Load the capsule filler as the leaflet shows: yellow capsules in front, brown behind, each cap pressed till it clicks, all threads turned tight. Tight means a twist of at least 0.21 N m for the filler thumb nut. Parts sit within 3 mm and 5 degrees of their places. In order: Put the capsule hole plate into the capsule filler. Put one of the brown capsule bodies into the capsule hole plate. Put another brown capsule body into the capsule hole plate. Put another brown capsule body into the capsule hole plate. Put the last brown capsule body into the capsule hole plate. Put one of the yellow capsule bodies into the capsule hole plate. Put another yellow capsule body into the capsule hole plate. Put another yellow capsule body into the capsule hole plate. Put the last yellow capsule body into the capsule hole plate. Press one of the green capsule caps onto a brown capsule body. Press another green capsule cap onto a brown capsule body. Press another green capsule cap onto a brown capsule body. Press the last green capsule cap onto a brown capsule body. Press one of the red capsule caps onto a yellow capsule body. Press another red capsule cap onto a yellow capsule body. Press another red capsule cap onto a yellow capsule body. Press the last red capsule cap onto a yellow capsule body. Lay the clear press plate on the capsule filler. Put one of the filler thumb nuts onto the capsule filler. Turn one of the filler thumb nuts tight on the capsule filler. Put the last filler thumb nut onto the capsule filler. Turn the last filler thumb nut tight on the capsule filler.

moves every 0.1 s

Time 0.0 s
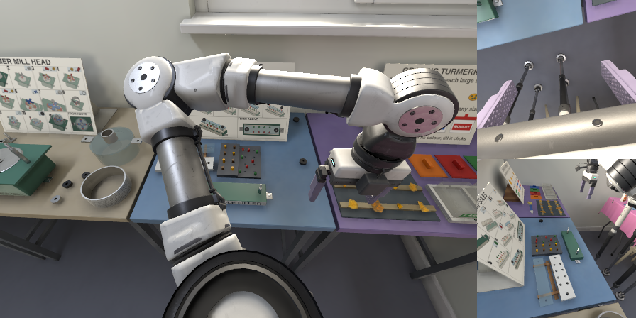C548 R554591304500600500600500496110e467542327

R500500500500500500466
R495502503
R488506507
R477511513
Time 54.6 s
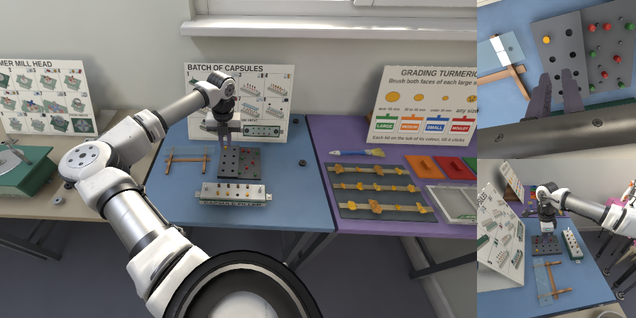C548 R487629382501600499600499496015e434572309

R498522527
R499522510
R499514502
hold
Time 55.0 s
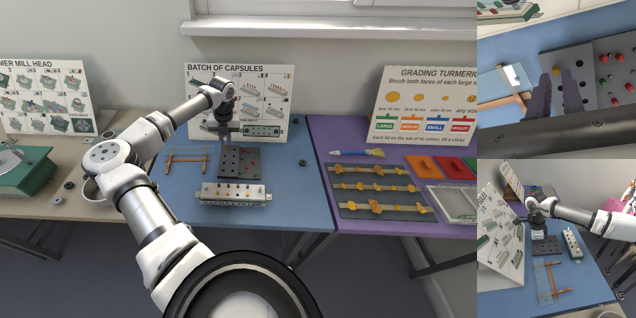C548 R486637389500600500600500496015e438576313

hold
R500501500
hold
hold
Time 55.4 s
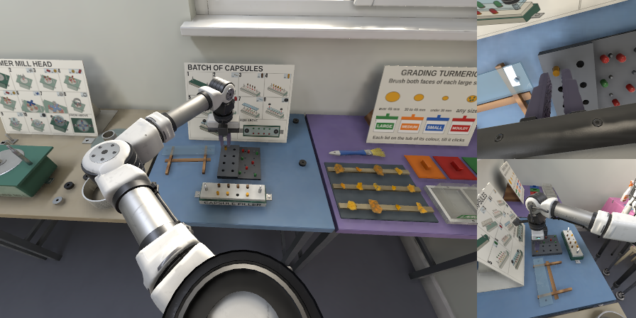C548 R486637389500600500600500496015e437576313

R500505500
R500510500
R500512500
R500511500
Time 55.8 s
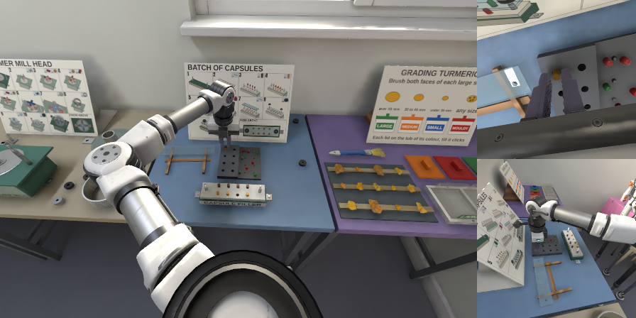C548 R486640389500600500600500496015e438577313

R500507500
hold
hold
R500500500500500500494
hold
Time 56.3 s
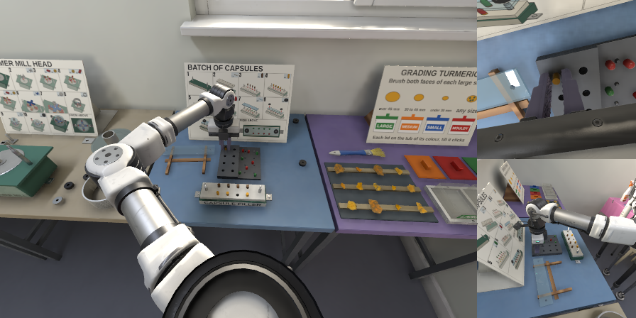C548 R486642389500600500600500496015e438578313

hold
hold
R500500499500500500497
hold
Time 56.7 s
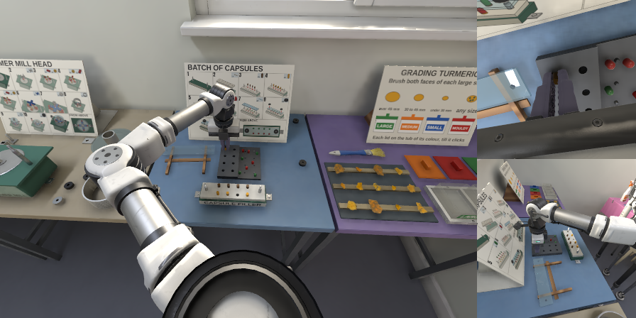C548 R486642389500600500600500496007e438578313

R500499500
R500492500
R500482499500500500497e500495501
R501470496
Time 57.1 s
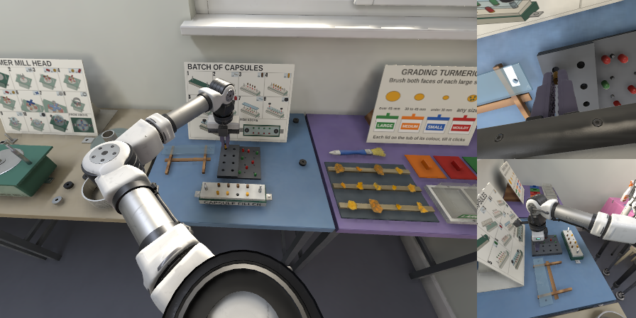C548 R487636388500600500600500496006e437576313

R502462490
R505466475
R508477459
R511489451
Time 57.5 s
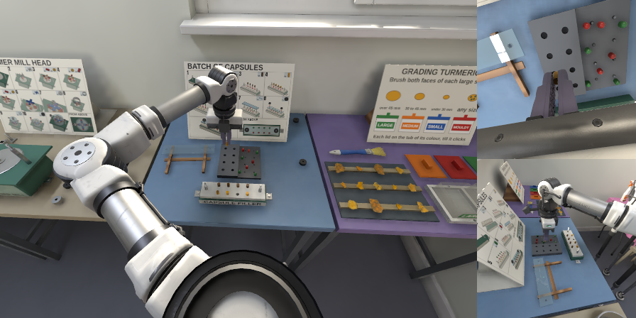C548 R489623376500600501600500496006e432569308

R512497448
R512501447
R511501447e485503478
R511501446e486504479
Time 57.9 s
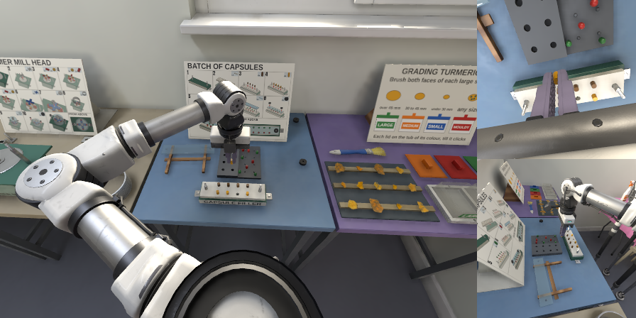C548 R495623353500600501600500496006e425569297

R512503447
R511511453
R508522461
R505524477
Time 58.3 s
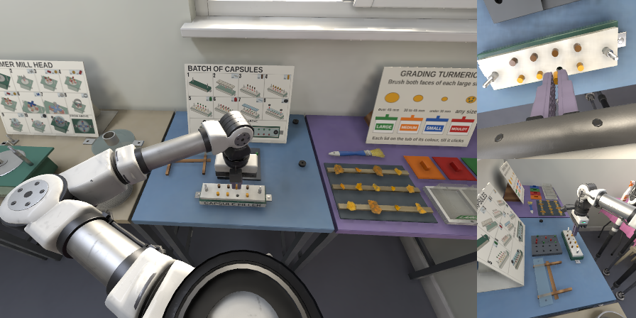C548 R499631334501600501600499496006e420573290

R503521491
R501512498
R500504500
hold
hold
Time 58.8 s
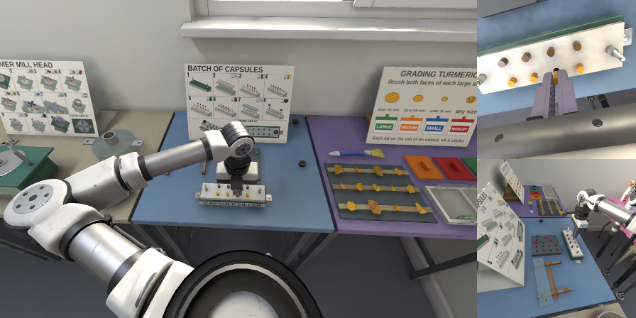C548 R499635333501600500600499496006e420576289

R500504501
R500508501
R500509501
R500508500
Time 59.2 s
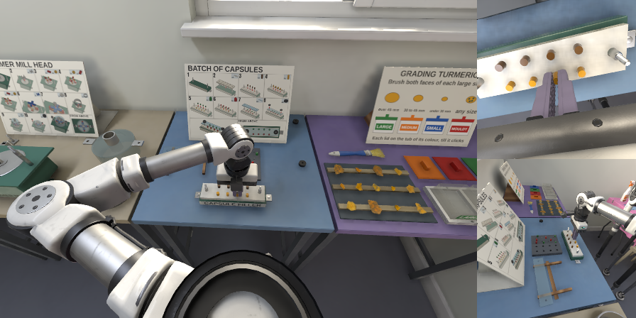C548 R499637333501600500600499496006e420577289

R500505500
hold
hold
R500501500500500500509
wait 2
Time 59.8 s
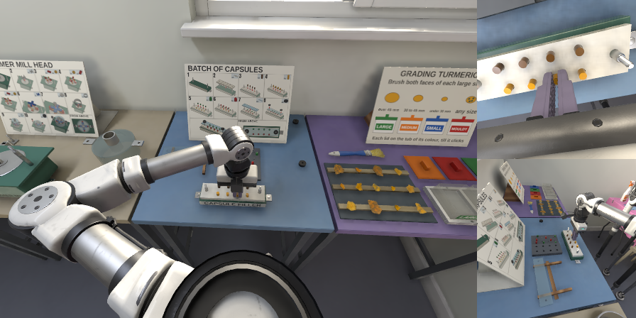C548 R499639333501600500600499496006e420578289

hold
R500500500
hold
R500495500
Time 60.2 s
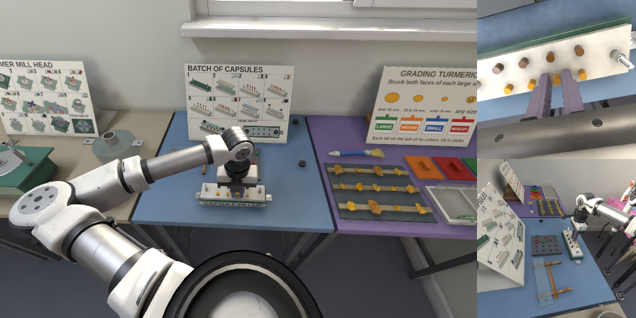C548 R499639333501600500600499496015e420578289

R500486500
R505479508
R515476521
R523480534
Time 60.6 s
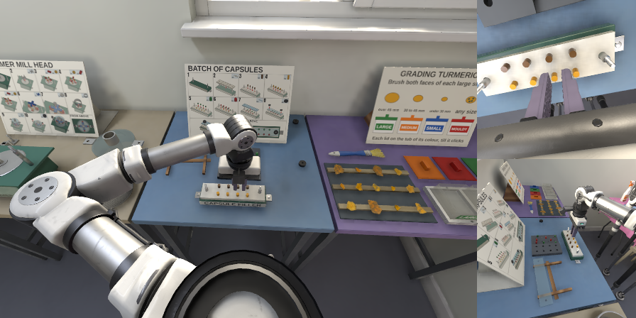C548 R502631338501600500600499496015e423574294

R528490542
R528505541
R523520535
R515527524
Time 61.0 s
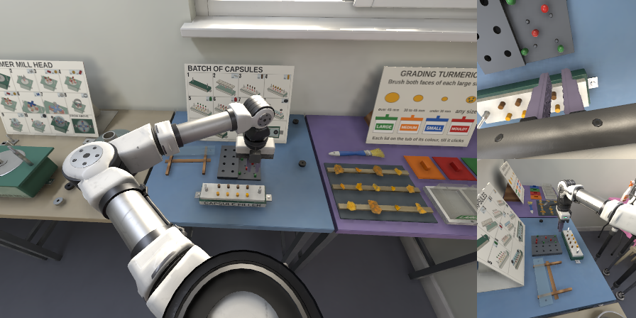C548 R513632354500600500600500496015e434573310

R507527511e507517507
R501519502
R499509500
hold
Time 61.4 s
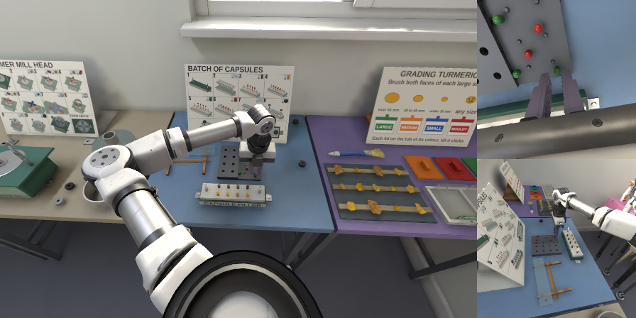C548 R515640357501600500600499496015e436578312

R500500500
hold
R501503500
R501508500
R501511500
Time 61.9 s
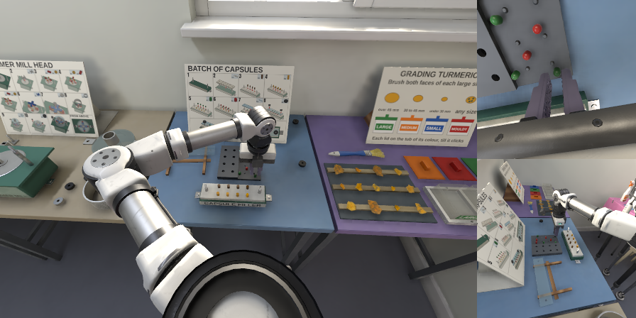C548 R515642357501600500600499496015e437579312

R501511500
R501508500
R500504500
hold
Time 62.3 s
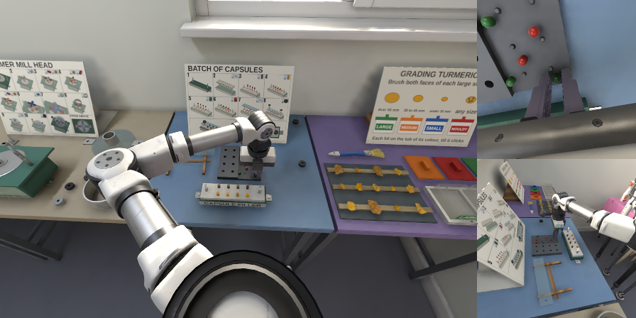C548 R515645357501600500600499496015e437581312

hold
R500500500500500500494
hold
hold
R500500500500500500497
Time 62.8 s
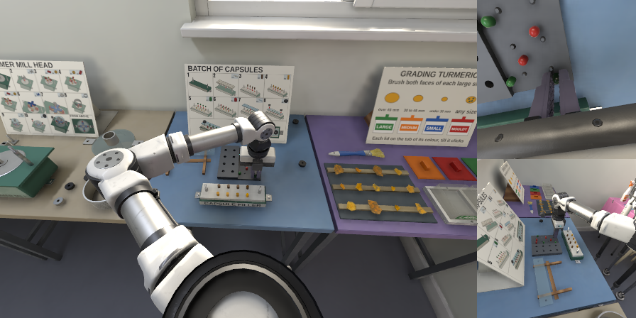C548 R515645357501600500600499496009e437581312

R500500500500500500497
hold
R500495500
R500487500
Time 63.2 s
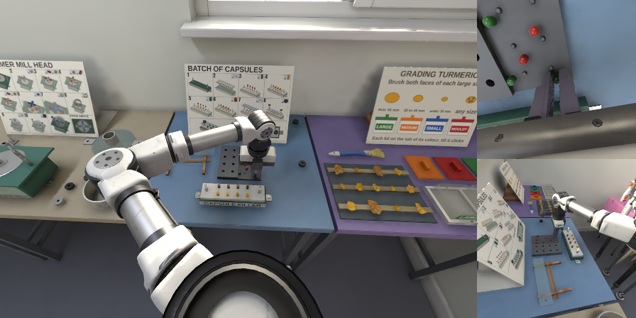C548 R515644357501600500600499496009e437580312

R498476499
R494465497
R484463492
R470472485
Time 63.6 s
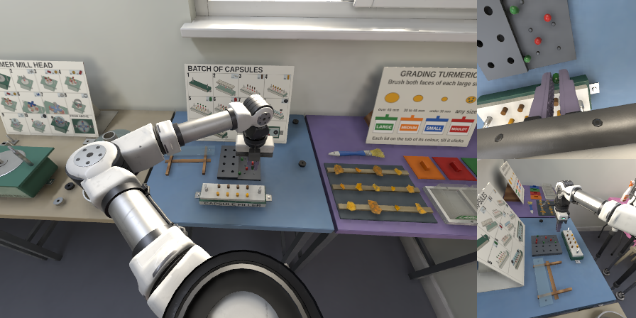C548 R510630355501600501600499496009e434573309

R459484480e469496462
R453494477e469503456
R454502478
R457508479
